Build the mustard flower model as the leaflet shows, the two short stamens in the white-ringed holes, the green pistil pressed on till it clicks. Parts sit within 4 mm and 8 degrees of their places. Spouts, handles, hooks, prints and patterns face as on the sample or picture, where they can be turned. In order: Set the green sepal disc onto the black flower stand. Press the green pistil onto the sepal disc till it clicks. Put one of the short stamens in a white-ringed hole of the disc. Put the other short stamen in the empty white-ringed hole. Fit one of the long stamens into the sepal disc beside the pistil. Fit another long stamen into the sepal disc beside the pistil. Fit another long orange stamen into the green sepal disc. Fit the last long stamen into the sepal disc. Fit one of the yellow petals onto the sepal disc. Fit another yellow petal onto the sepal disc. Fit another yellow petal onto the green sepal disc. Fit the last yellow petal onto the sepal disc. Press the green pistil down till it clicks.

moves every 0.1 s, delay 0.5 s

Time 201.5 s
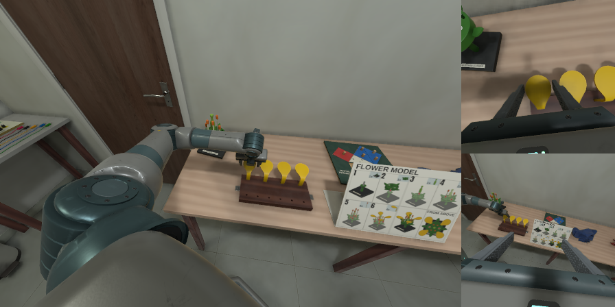C545 R619512231503562578600498497128e629533122 L525652382506589545599500488074e437595365 E539544

L499492499500500500497
L499486500
L499478500
L498471501500500500497
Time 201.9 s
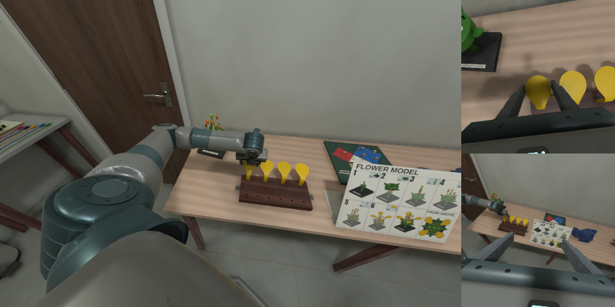C545 R619512231503562578600498497128e629533122 L525651382506589545599500488065e437595365 E539544

L496465505
L492460513500498500500
L484459527501496500497
L477458541501493500500e484472505
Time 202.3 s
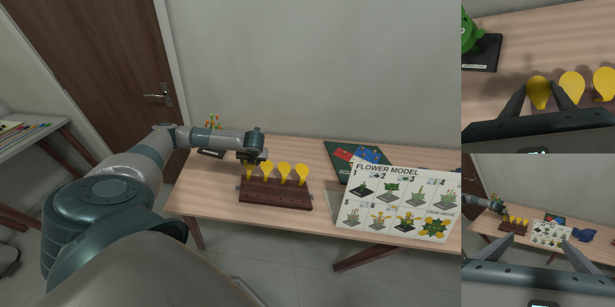C545 R619512231503562578600498497128e629533122 L525648382506589545599500488063e438594366 E539544

L472459551501491500500e481471504
L470459555501491500500e482471503
L469460556501491500497
L469460556501491500500
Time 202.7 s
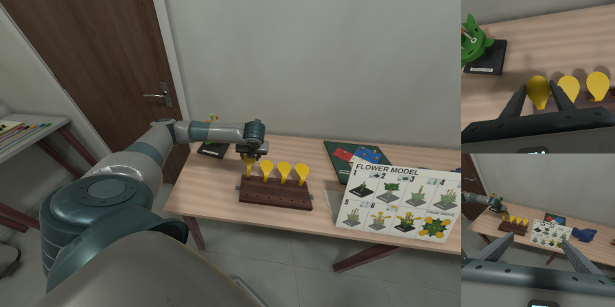C545 R619512231503562578600498497128e629533123 L524639383506589545599500488061e437590367 E539544

L468460556501490500500
L467459556501490500500
L465460554501490500500
L464459553502490500500
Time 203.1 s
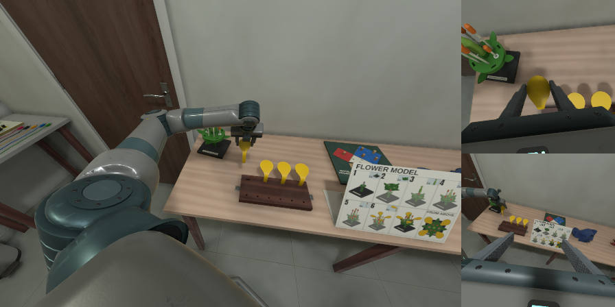C545 R619513231503562578600498497128e630533123 L516626399501589546600500497059e431580369 E539544

L462460551502489500500
L459460550502488501500
L457460548502488501500
L454461547502488501500
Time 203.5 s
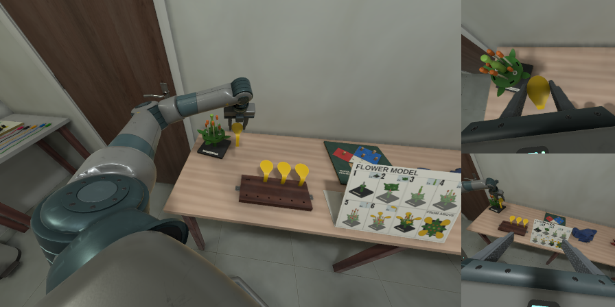C545 R619513231503562578600498497128e630533122 L506613417496589546600500508058e427573369 E539544

L451462544502488500500
L448464541502487500500
L444470540502486500500
L443480539502486501500
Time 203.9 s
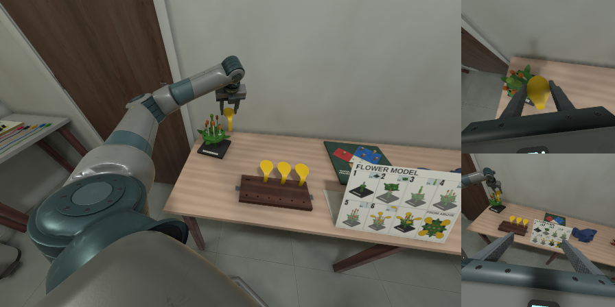C545 R619513231503562578600498497128e630533122 L496603431492588546598500518058e427568369 E539544

L448504534502487501500
L458528528502489501500
L472551517
L485564509
